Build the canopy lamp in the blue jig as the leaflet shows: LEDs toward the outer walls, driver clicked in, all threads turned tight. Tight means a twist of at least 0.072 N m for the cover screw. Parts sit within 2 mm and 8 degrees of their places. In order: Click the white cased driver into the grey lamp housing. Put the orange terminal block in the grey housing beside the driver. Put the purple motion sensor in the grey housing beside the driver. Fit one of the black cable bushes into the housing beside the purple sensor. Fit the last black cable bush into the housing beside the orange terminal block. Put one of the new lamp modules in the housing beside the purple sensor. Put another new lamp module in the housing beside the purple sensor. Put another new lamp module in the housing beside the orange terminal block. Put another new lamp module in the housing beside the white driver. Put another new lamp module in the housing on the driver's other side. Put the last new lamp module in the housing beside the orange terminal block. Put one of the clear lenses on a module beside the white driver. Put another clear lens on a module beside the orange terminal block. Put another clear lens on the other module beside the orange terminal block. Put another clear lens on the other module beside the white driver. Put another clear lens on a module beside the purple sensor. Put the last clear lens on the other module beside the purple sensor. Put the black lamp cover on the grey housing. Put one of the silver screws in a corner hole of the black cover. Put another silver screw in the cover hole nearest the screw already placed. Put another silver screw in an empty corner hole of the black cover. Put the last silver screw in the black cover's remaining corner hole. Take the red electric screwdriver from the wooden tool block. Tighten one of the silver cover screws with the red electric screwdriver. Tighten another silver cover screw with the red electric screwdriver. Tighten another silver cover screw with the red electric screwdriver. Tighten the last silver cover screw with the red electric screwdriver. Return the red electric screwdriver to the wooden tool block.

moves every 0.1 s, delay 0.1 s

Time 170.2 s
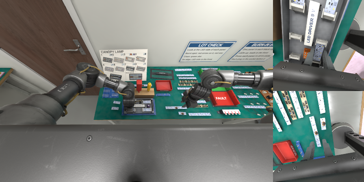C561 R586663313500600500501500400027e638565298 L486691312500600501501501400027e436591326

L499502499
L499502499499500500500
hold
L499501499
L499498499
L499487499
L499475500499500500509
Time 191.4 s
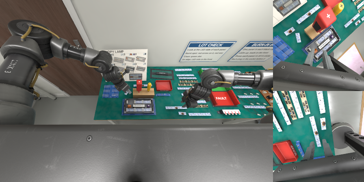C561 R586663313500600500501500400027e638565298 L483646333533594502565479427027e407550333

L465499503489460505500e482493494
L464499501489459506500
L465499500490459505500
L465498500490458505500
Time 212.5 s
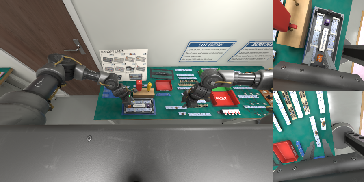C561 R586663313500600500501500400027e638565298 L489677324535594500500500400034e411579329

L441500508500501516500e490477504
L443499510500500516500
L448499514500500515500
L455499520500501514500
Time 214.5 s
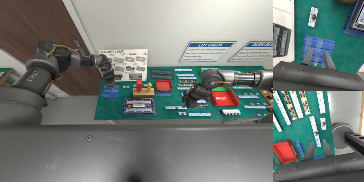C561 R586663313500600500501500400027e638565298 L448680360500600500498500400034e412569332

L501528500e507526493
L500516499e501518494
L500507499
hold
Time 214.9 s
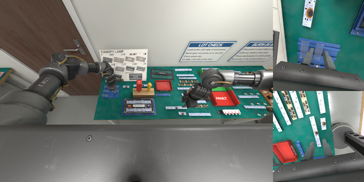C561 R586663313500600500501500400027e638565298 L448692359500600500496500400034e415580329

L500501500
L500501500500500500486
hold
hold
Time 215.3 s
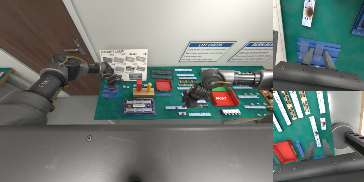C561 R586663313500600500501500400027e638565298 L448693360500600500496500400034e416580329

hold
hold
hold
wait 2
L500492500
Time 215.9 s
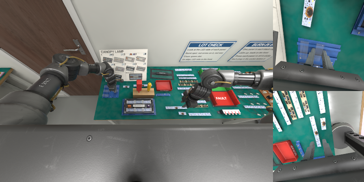C561 R586663313500600500501500400027e638565298 L448693360500600500496500400024e416580329

L500482499
L502469496
L506463489
L514470476500499500500
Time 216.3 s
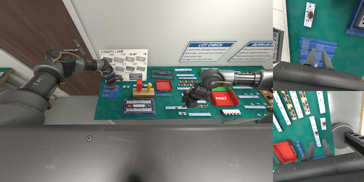C561 R586663313500600500501500400027e638565298 L448684359500600500496500400024e413576330

L522484463
L527496455499498500500
L529500452499498500500
L530501455499498500500
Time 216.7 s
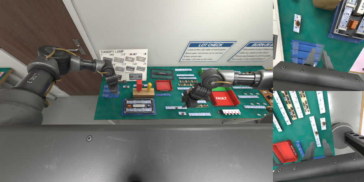C561 R586663313500600500501500400027e638565298 L457678344500600500498500400024e410571330

L532500461500498500500
L539500465
L547501468
L548502480
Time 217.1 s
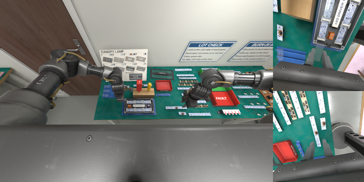C561 R586663313500600500501500400027e638565298 L472678328500600500500500400024e418576331

L543504494
L528507508
L512510515
L501508513
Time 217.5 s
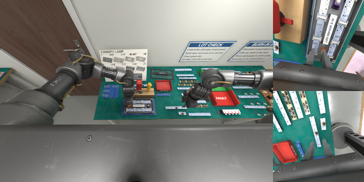C561 R586663313500600500501500400027e637565298 L486680327499600500500500400024e434580331

L499504506
hold
hold
hold
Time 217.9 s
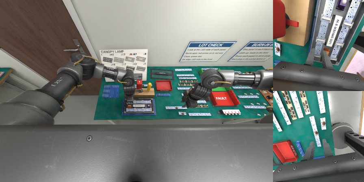C561 R586663313500600500501500400027e638565298 L487682329500600500500500400024e435581331

hold
hold
L499510500
L500520500
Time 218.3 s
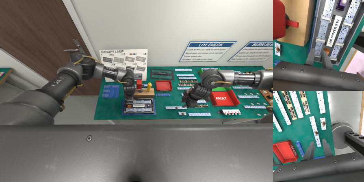C561 R586663313500600500501500400027e638565298 L487682329500600500500500400024e435581331

L500519500
L500512500
L500507500
L500506499
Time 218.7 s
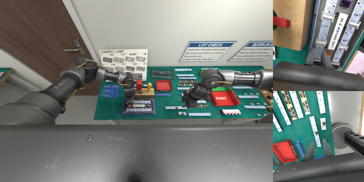C561 R586663313500600500501500400027e638565298 L487689329500600500500500400024e436585329

hold
L500502500
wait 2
L500502500500500500510
L500502500500500500503
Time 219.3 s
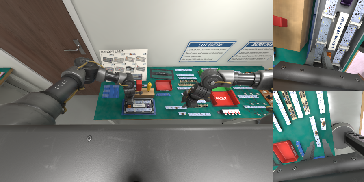C561 R586663313500600500501500400027e638565298 L487689329500600500500500400024e436586329

hold
hold
hold
hold
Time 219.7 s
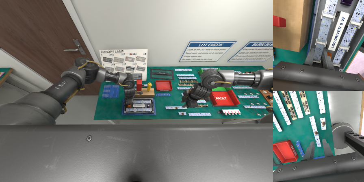C561 R586663313500600500501500400027e638565298 L487690329500600500500500400027e436586328

hold
L500498499
L500491500
L500480500
L496473495500500500507
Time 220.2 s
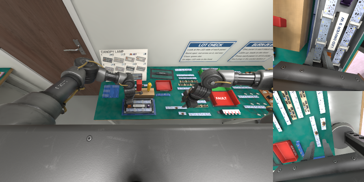C561 R586663313500600500501500400027e638565298 L487689329500600500500500400027e436585329

L490473485
L478479483e477485505
L465488492
L454495502
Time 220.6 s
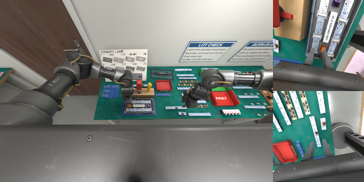C561 R586663313500600500501500400027e638565298 L482678325500600501500501400027e430579331

L450498507
L452499511
L456499515
L463499521
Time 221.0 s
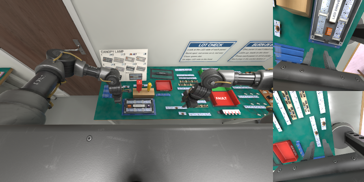C561 R586663313500600500501500400027e638565298 L464677327500600500500500400034e412575330

L470498526
L477498532
L484498538
L490499544
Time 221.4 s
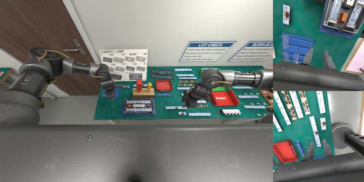C561 R586663313500600500501500400027e638565298 L451676337500600500500500400034e402571328

L495499548
L498498551
L500498552
L500499546
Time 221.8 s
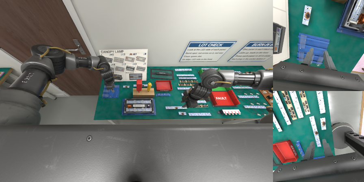C561 R586663313500600500501500400027e638565298 L448676356500600500500500400034e407570330

L500502535
L500504521
L499505509
hold
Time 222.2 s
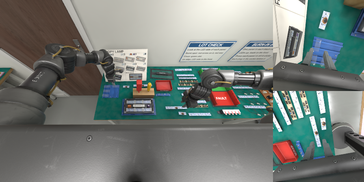C561 R586663313500600500501500400027e638565298 L448676371500600500500500400034e417571332

L499502499
hold
hold
hold
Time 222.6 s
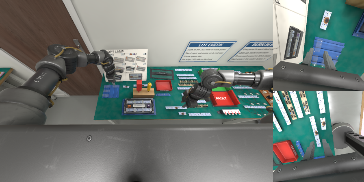C561 R586663313500600500501500400027e638565298 L448677372500600500501500400034e418572332

L500518499500501500500
L500535499500502500500
L500538499500502500500
L500528500
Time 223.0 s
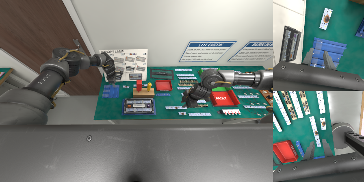C561 R586663313500600500501500400027e638565298 L448684372500600500499500400034e421577331

L500515500
L500507499
hold
L500501500
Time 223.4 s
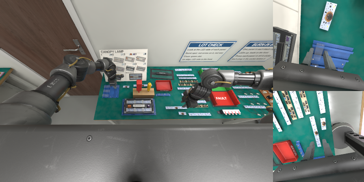C561 R586663313500600500501500400027e638565298 L448692371500600500498500400034e425583329

hold
hold
hold
L499500499500500500486
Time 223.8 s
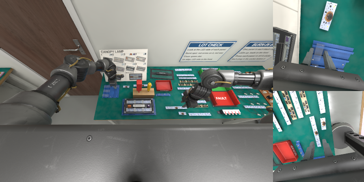C561 R586663313500600500501500400027e638565298 L448692372500600500498500400034e426583329

hold
L500500500
hold
hold
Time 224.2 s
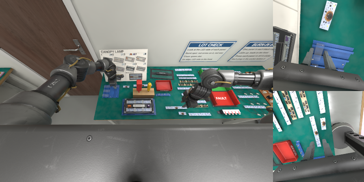C561 R586663313500600500501500400027e638565298 L448692372500600500498500400034e426583329

hold
hold
hold
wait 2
L500492500
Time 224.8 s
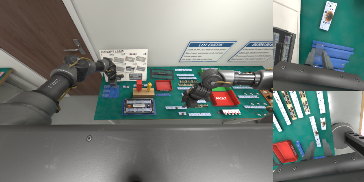C561 R586663313500600500501500400027e638565298 L448692372500600500498500400024e426583329

L500483499
L500470496
L502463490
L505469477
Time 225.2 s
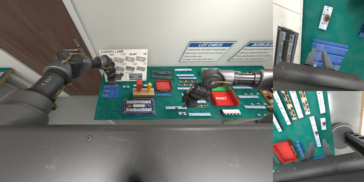C561 R586663313500600500501500400027e638565298 L448684370500600500498500400024e421578331

L509483463
L511494452
L512498449499499499500e483499496
L512501448
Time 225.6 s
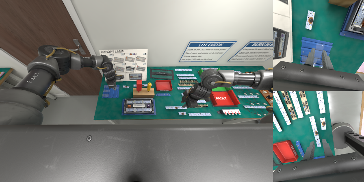C561 R586663313500600500501500400027e638565298 L451677355500600501498501400024e410571331

L513501449499499500500
L516500451
L520500456500499500500
L526501458
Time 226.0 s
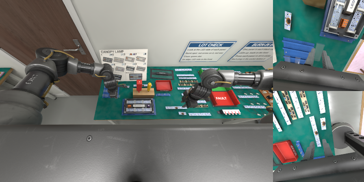C561 R586663313500600500501500400027e638565298 L457677335500600500500500400024e407573329

L532501461
L538500465
L543500470
L546500473
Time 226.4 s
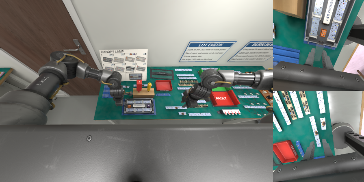C561 R586663313500600500501500400027e638565298 L471678320500600500500500400024e416578330

L545501476
L532507484
L517511491
L505510496
